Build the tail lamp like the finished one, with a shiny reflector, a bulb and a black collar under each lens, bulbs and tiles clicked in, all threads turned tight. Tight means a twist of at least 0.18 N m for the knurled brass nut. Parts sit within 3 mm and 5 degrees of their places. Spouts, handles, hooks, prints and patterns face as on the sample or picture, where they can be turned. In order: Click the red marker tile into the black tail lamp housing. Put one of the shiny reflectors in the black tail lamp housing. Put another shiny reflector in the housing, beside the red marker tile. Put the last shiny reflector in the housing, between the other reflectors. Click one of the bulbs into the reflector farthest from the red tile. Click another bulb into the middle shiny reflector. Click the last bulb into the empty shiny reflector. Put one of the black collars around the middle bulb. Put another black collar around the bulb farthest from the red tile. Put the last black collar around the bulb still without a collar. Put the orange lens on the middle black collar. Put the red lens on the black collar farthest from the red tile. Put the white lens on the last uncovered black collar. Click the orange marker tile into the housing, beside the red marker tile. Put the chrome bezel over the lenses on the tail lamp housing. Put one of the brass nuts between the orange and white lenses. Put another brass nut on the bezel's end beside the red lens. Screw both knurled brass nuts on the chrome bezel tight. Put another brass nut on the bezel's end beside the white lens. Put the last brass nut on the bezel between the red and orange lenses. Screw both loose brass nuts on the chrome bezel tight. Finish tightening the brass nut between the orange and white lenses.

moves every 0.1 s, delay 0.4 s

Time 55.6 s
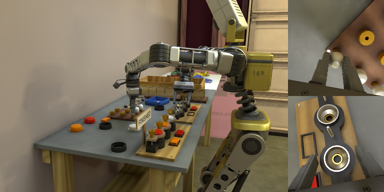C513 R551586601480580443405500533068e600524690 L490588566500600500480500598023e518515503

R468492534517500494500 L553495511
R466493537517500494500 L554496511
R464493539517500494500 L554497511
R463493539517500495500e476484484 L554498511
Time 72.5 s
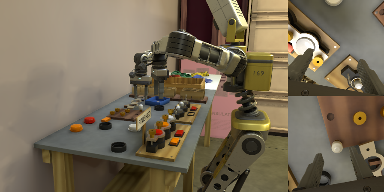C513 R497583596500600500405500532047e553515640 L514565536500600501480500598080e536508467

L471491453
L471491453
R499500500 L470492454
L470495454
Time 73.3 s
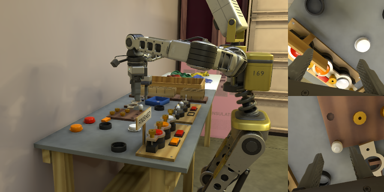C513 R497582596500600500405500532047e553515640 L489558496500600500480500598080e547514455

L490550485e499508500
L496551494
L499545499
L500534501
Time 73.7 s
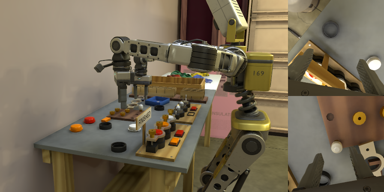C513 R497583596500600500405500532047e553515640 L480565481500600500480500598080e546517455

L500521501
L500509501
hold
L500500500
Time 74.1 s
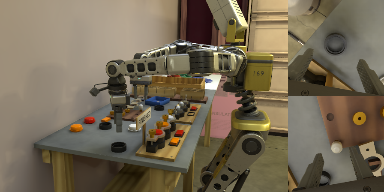C513 R497583596500600500405500532047e553515640 L478586478500600500480500598080e545520455

hold
R500501500
R500506501e500498499
R501513503e500502501
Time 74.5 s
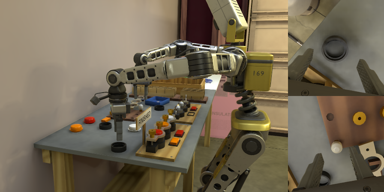C513 R497583596500600500405500532047e553515640 L478589478500600500480500598080e545521455

R500517503
R500520502
R500520501
R500518500
R500511500
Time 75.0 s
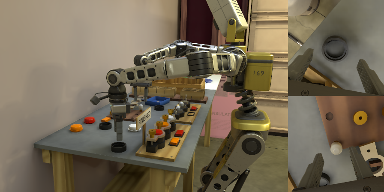C513 R497588597500600500405500532047e553517640 L478589478500600500480500598080e545520455

R500504500
hold
R500500500500500500467
hold
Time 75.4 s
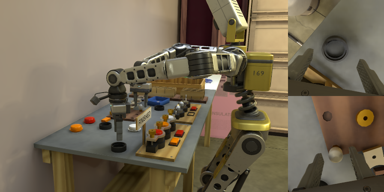C513 R497594597500600500405500532047e553521639 L478589478500600500480500598080e545520455

hold
hold
hold
hold
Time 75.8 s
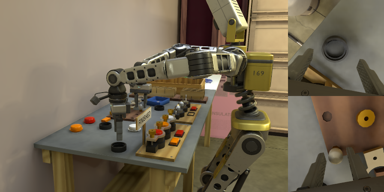C513 R497594597500600500405500532024e553521639 L478589478500600500480500598080e545520455

R500494500
R502487501
R510479504
R521476508
R534479514
R544485518
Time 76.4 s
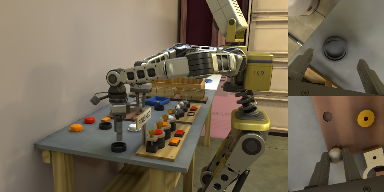C513 R498591597500600500405500532024e553519640 L478589478500600500480500598080e545520455

R549491520
R550495520
R550497520
R550498521e528489530
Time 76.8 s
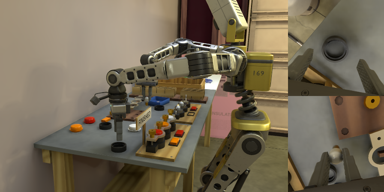C513 R511583602500600500405500532024e559511653 L478589478500600500480500598080e545520455

R550498521
R550498520
R550499521
R548501520
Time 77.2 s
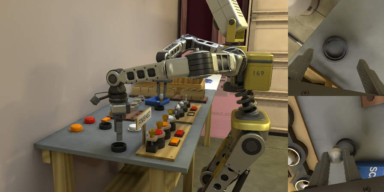C513 R532581611500600500405500532024e571506668 L478589478500600500480500598080e545520455

R541505517
R532509513
R518512507
R506512502
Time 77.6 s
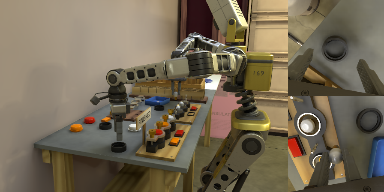C513 R555581620500600499405500532024e586505680 L478589478500600500480500598080e545520455

R500508500
hold
hold
hold
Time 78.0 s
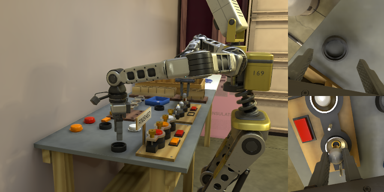C513 R562585623500600500405500532024e592508685 L478589478500600500480500598080e545520455

R500501500
R500503500
R500504500
R500504500
R500504500
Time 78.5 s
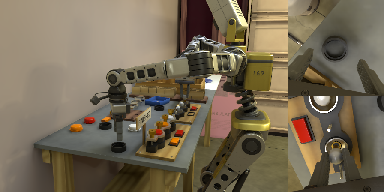C513 R561586623500600500405500532024e591508684 L478589478500600500480500598080e545520455

R500505500e499498500
R499505500
R499505500
R500506500
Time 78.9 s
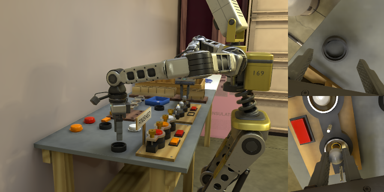C513 R561588623500600500405500532024e591509684 L478589478500600500480500598080e545520455

R500506500
R500505500
R500505500
R500505500
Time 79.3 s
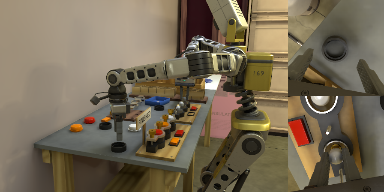C513 R561590623500600500405500532024e590509684 L478589478500600500480500598080e545520455

hold
hold
R500508500
R500510500
R500512501
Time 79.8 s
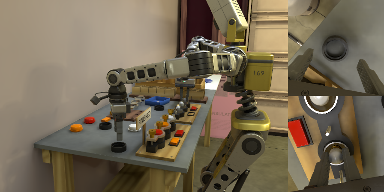C513 R561591623500600500405500532024e589510684 L478589478500600500480500598080e545520455

R500515501499500500500
hold
R500514500
R500511500
R500507500
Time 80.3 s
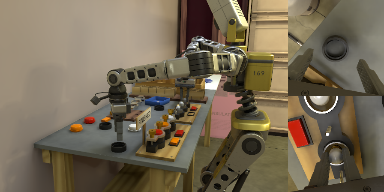C513 R561591623500600500405500532024e589510684 L478589478500600500480500598080e545520455

R500505500
R500503500
hold
R500502500
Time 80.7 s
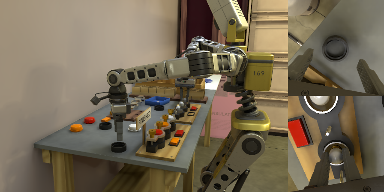C513 R561591623500600500405500532024e589510684 L478589478500600500480500598080e545521455

hold
hold
R500500500
R500498500
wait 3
R500500500
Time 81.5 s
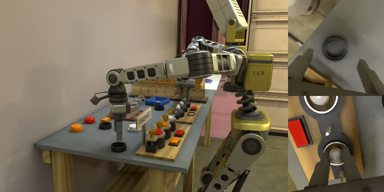C513 R561591623500600500405500532024e590510684 L478589478500600500480500598080e545520455

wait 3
R500500500500500500521 L500507500
L500513499
L501519498
L501521499
L500521499
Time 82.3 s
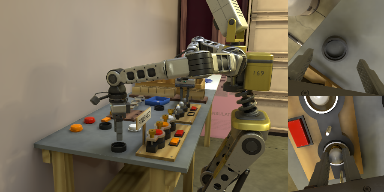C513 R561591623500600500405500532024e590510684 L478591478500600500480500598080e545521455

L500518500
L500511500
L500504500
L500501500
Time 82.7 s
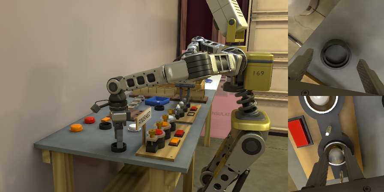C513 R561591623500600500405500532045e590510684 L478598478500600500480500598080e544523456

hold
L500500500500500500473
hold
hold
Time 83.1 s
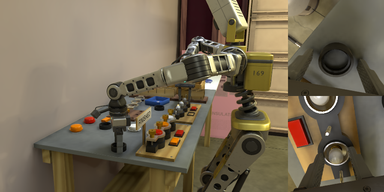C513 R561591623500600500405500532045e590510684 L478601478500600500480500598080e543523457

hold
hold
hold
R500494500 L500493500
R500487500 L500484500
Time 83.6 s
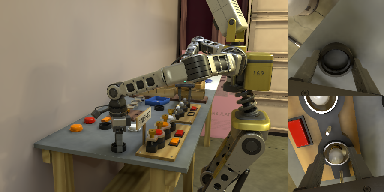C513 R561591623500600500405500532045e590510684 L478601478500600500480500598057e543523457

R496479502 L500470500
R490476504 L500457500
R477478509 L501448501
R465482515 L503445504
R457486518e494493495 L507447513
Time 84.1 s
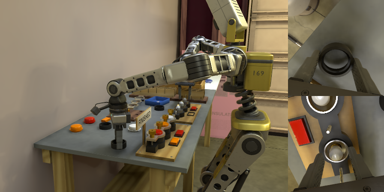C513 R560585623500600500405500532045e591508685 L478592478500600500480500598057e545522455

R455488518 L513453522e502487500
R458490517 L520465533500500498500
R464493514 L526479543
R475495510 L529492548501500498500
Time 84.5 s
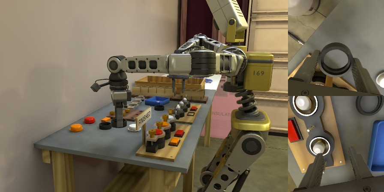C513 R548578629500600499405500532045e591505684 L480572480500600500480500598057e547518454

R485497506 L530500549501500498500
R493499503 L531503550501500497500
L531505550e489490511
L530505550501500498500e486490514
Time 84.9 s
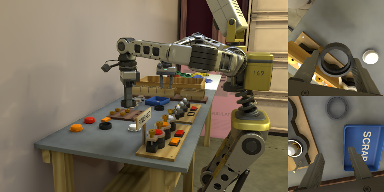C513 R532575635500600499405501532045e586505681 L490562497501600500480500598057e547515454

L530504550501500498500e483490518
L530504550
R500500501 L530504549501500498500
L530504550501500498500
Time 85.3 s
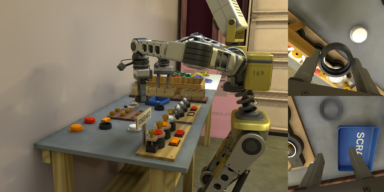C513 R531574635500600499405500532045e585505680 L503563518504600500480500598057e542512459

L530504550501500498500
L530504550501500498500e479486539
L530504549501500498500
L530504549501500498500
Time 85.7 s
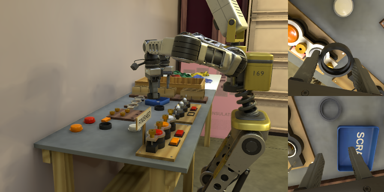C513 R531574635500600500405500532045e586505680 L518565542507600501480501598057e533507470

L530504549
L530504549501500498500
L530503550
L530505550501500498500
